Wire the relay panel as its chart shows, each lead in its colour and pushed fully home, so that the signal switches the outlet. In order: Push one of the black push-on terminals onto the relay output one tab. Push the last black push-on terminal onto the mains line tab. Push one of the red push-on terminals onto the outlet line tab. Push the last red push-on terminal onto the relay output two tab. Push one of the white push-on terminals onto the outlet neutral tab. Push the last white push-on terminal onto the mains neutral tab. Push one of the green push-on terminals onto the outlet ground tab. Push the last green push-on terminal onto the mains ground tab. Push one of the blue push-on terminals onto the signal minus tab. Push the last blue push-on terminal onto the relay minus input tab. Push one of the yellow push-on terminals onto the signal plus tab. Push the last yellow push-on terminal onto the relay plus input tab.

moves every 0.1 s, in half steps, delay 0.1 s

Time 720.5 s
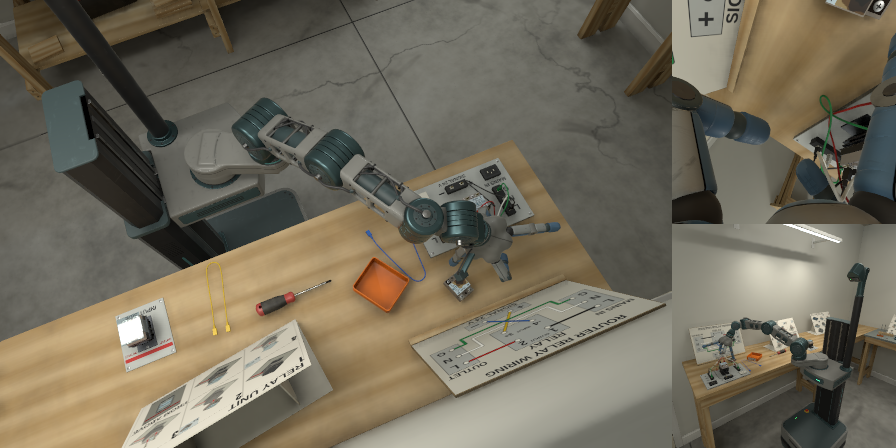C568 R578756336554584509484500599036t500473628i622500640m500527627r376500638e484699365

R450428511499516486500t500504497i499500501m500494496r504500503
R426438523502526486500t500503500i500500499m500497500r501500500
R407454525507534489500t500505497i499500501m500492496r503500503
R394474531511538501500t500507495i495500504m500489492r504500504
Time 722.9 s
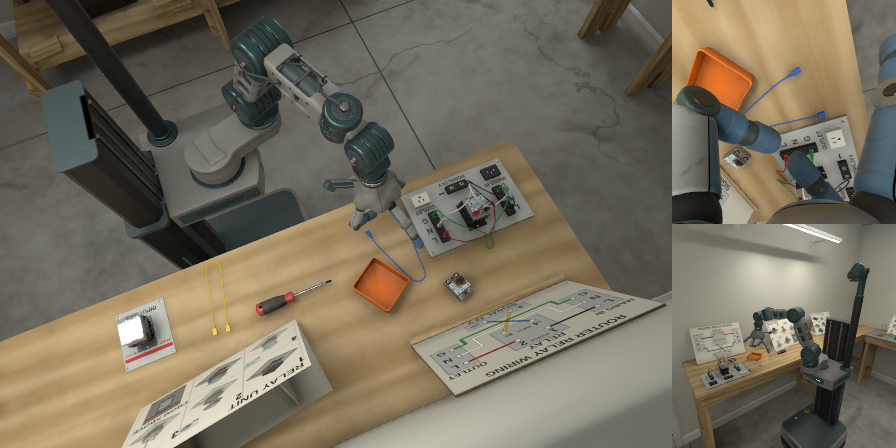C568 R507744354508599492573500569015t500483627i612500647m500517628r377500638e451669411

Ri485500508
Ri484500508r496500497
Ri484500507
Ri484500506
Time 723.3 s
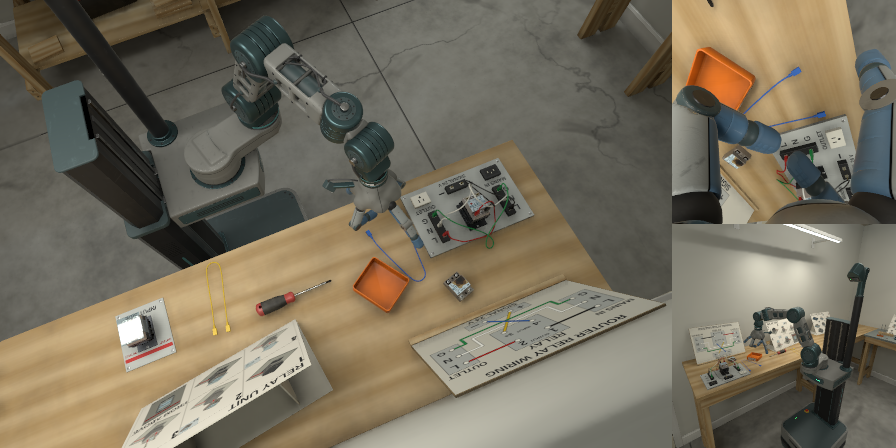C568 R507744354508599492573500569015t500483628i596500657m500517628r376500637e451669411

Ri484500505
Ri483500504
Ri483500504
Ri483500503
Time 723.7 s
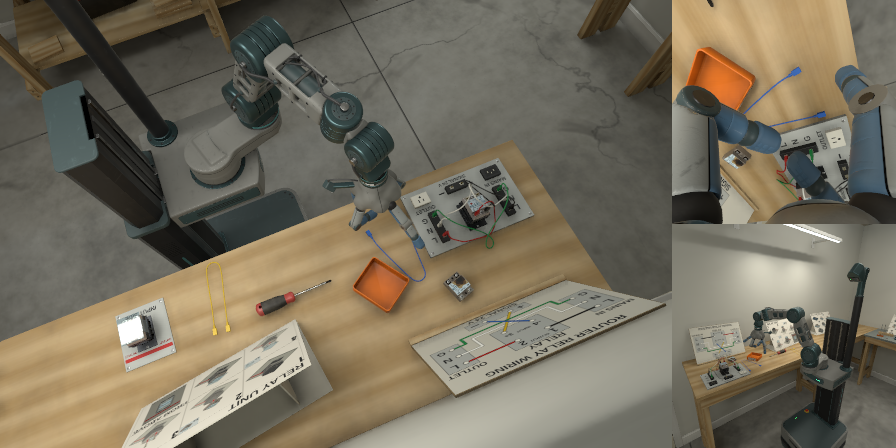C568 R507744354508599492573500569015t500483627i577500663m500517628r374500636e451669411

R500502500i483500502
R499508498i483500501
R499518498i483500500
R500526500i483500499
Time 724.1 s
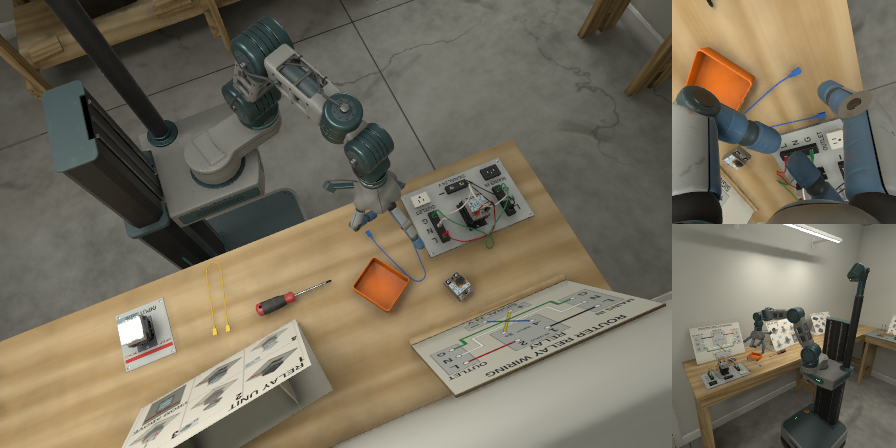C568 R507746354508599492573500569015t500483628i557500665m500517628r374500636e452669410

R500532500i483500499
R500536500i483500498
R500540500i484500497
R500544500i484500496
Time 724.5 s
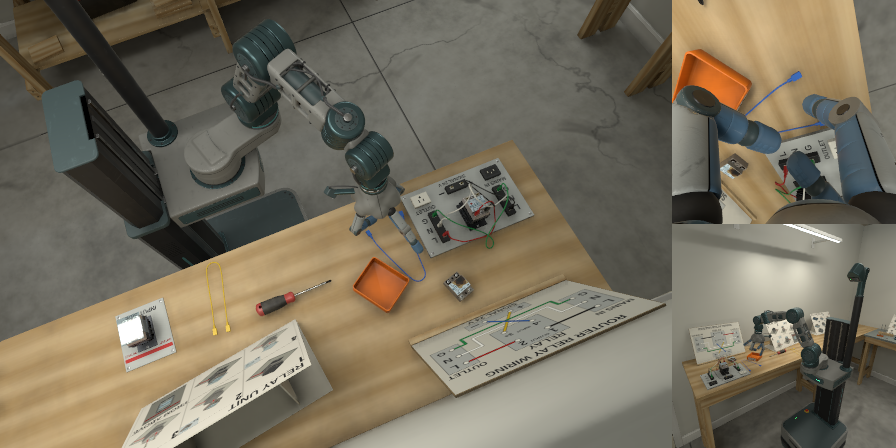C568 R507753354508599492573500569015t500483628i537500664m500517628r374500636e452670410

R500546500i484500495e504518499
R500544500i484500495e505518496
R498542501i485500494
R499542498i485500493
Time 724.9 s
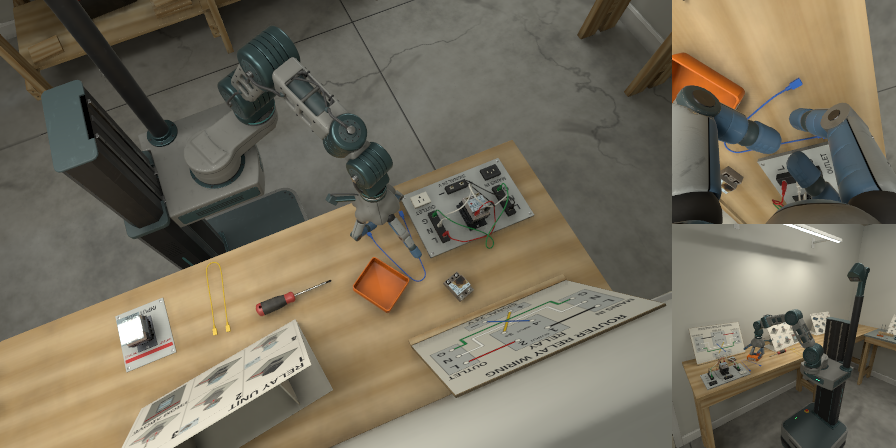C568 R507762354508599492573500569015t500483628i519500659m500517628r374500636e454673408

R499540498i485500493
R498534501497502500500i486500492
R500528500i486500491
R500520500i487500491
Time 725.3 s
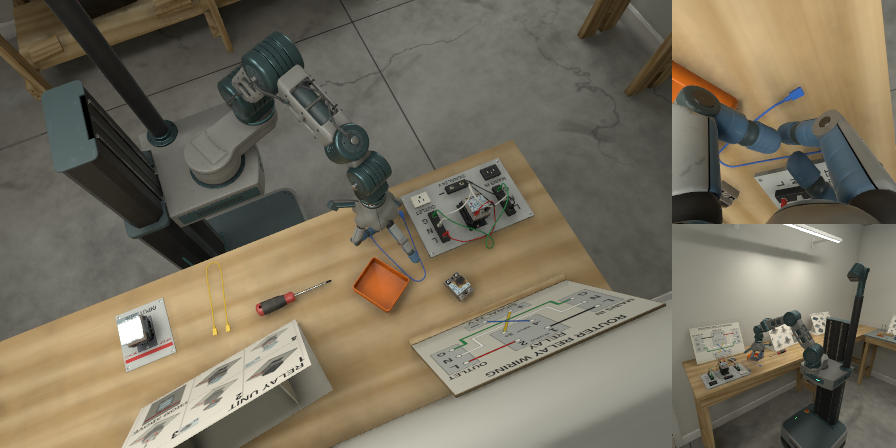C568 R507770354508599491573500568015t500483628i502500651m500517628r374500636e455675407

R500512500i487500490
Ri488500489
Ri489500489
Ri490500489
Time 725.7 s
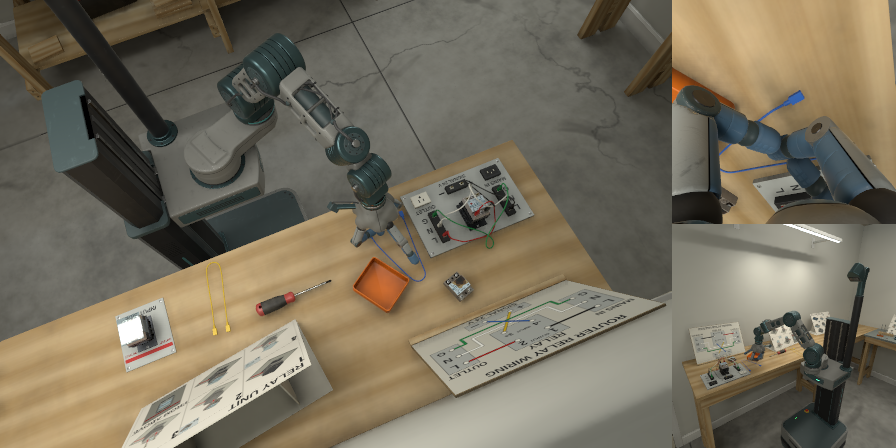C568 R507772354508599491573501568015t500483627i488500640m500517628r374500636e456676406

Ri492500490
Ri494500492
Ri496500493
Ri497500493
